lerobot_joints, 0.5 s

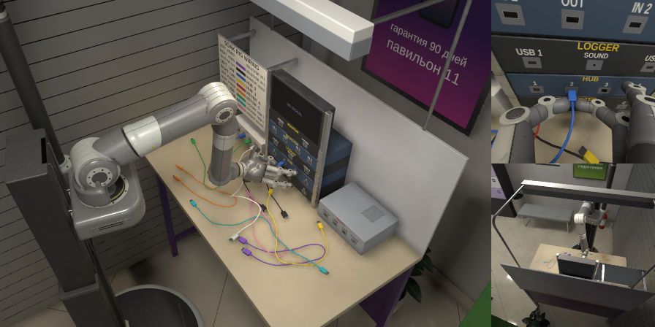R joints -5 72 14 109 30 -85 99, 719 181 99, 93 15 -32, 16 -99 2, 7, tips 0 -17 158, 30 94 176, 0 13 161, -30 94 176. Torso joints 952. Camera 146 -994 1338, 25 68 -69, 94 -35 0
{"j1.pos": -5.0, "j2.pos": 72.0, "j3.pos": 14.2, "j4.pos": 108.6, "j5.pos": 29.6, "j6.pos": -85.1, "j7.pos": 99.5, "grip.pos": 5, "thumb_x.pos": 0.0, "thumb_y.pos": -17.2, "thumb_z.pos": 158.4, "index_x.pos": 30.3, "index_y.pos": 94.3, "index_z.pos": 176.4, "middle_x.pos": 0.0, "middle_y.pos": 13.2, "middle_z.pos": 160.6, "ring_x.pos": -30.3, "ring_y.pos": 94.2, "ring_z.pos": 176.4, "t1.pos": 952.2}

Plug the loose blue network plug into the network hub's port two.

{"j1.pos": -5.3, "j2.pos": 72.2, "j3.pos": 13.9, "j4.pos": 106.2, "j5.pos": 28.8, "j6.pos": -82.6, "j7.pos": 98.6, "grip.pos": 0, "thumb_x.pos": 0.0, "thumb_y.pos": -5.7, "thumb_z.pos": 151.9, "index_x.pos": 30.3, "index_y.pos": 94.5, "index_z.pos": 176.2, "middle_x.pos": 0.0, "middle_y.pos": -6.3, "middle_z.pos": 148.8, "ring_x.pos": -30.3, "ring_y.pos": 94.6, "ring_z.pos": 176.3, "t1.pos": 952.1}
